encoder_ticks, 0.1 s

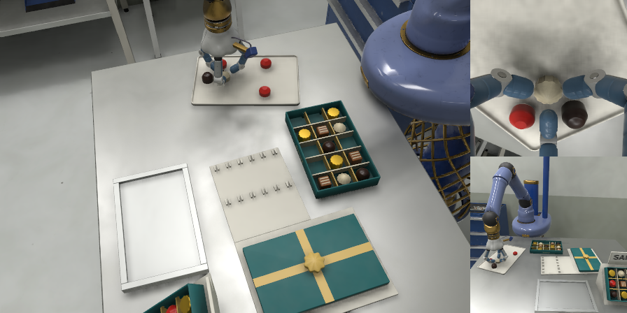R joints 8 42 6 95 -5 44 -14, 559 -32 917, -1 0 -100, 97 26 -1, 31, tips 0 -24 133, 20 11 133, -20 12 133. Torso joints 595. Camera 581 743 1657, -2 -58 -82, -99 12 -6
2137,2529,2112,3125,1987,2545,1883,31,0,-24,133,20,11,133,-20,12,133,595

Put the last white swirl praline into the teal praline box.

2136,2532,2111,3132,1985,2530,1884,30,0,-24,133,20,11,133,-20,11,133,595
